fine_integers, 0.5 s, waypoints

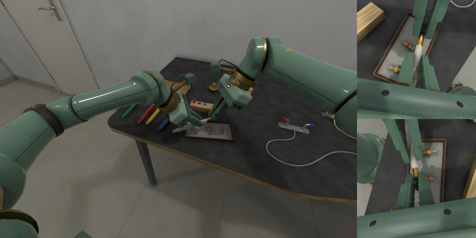R 591 92 92, -26 35 -90, 82 57 -1, 9. L 563 132 70, 41 -58 -70, -82 -57 -1, 12. Camera 226 37 414, 64 32 -70, 45 -89 0
59131,9232,9249,-12604,-24105,-2731,867,56321,13197,7004,23186,-12121,9753,1216

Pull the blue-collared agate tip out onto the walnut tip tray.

60050,7866,9881,-12649,-24223,-2759,2,56158,13510,6836,23264,-12168,9643,17
